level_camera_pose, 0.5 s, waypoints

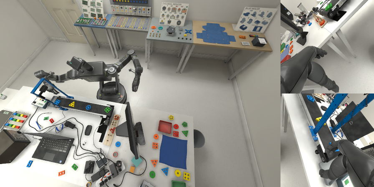R -992 1033 604, 0 100 0, 48 0 -88, 54, tips 15 13 124, 24 82 125, 6 81 125, -10 40 66, -22 39 59. L -98 1089 672, 0 100 -1, 38 1 93, 96, tips 15 12 123, 21 -106 124, 4 -106 125, -13 -107 122, -28 -104 102. Base. Camera 1163, -3 88 47, 100 3 0
R252758401500600500548500412054t500500500i500500500m500500500r500500500l500500500 L475772418500600499538501593096t500500500i500500500m500500500r500500500l500500500 B500500500

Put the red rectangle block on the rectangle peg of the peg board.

R251758389500600500548500412065t500494500i499505500m500506500r500499500l501500499 L476772418500600500537500593096
